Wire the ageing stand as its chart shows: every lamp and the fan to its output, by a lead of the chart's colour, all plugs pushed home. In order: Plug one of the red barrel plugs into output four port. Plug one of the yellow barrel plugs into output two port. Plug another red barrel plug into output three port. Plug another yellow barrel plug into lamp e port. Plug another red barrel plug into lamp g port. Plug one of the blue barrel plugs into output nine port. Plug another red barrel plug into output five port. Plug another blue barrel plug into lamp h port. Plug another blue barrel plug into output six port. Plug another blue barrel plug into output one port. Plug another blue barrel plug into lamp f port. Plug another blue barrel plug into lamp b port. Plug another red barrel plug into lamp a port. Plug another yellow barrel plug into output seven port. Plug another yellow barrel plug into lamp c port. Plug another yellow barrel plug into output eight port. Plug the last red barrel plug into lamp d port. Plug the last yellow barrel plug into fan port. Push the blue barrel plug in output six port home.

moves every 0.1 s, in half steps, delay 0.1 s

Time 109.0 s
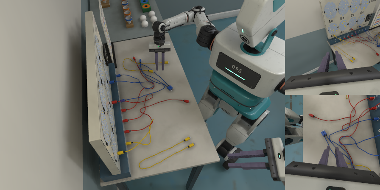C554 R514754482501592461400500498024e577701547 L566700316415550515518500598024e696682315

R534530452475432495500e453508499
R538532450477440494500e445504496
R533530459484458495500e458504496
R526522471491478496500e476504496
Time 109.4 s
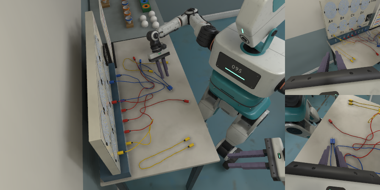C554 R522761471526583452412500452024e567704546 L566700316415550515518500598024e696682315

R515510486
R504502496500498500500
hold
hold
